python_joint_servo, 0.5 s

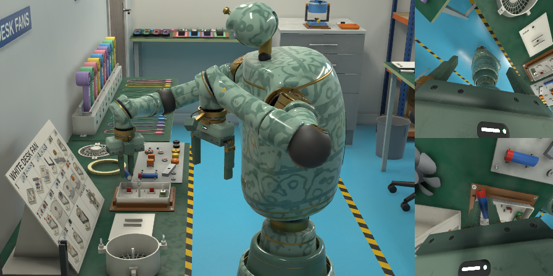R joints 76 24 -67 95 113 -128 5, 514 -101 60, -1 0 -100, -97 -25 1, 17. L joints 128 83 -90 139 161 -131 137, 319 324 242, 0 -1 -100, 50 -87 1, 110. Torso joints 246. Base. Camera 577 1683 807, -17 -93 -33, -98 17 1
right.servo_j([1.324, 0.419, -1.176, 1.656, 1.976, -2.239, 0.087])
right.gripper.move(0.017)
left.servo_j([2.242, 1.450, -1.574, 2.426, 2.803, -2.288, 2.383])
left.gripper.move(0.110)
torso.move(0.246)
base.move(0.000, 0.000, 0.000)

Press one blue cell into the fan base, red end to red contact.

right.servo_j([1.382, 0.285, -1.251, 1.563, 1.958, -2.189, 0.481])
right.gripper.move(0.000)
left.servo_j([2.243, 1.451, -1.574, 2.426, 2.804, -2.288, 2.383])
